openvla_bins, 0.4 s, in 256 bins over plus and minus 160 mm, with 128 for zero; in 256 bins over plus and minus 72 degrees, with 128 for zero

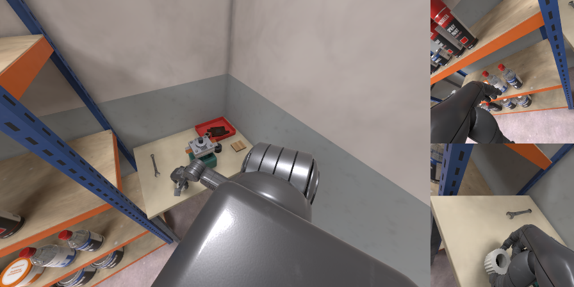R -177 212 740, 0 68 73, -88 -35 32, 27, tips 15 16 124, 15 73 125, 6 44 66, -10 40 59, -21 39 53. L -394 440 377, 0 67 74, 80 44 -40, 96, tips 15 12 123, 21 -106 124, 4 -106 125, -13 -107 122, -28 -104 102. Base. Head -58 47. Camera 717, 0 -68 -74

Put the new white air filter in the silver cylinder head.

128 121 119 128 128 128 32 129 129 128 128 128 128 128 129 125 127 129 127 128 129 127 128 128 128 128 128 128 255 128 128 128 128 128 128 128 128 128 128 128 128 128 128 128 128 128 128 128 128
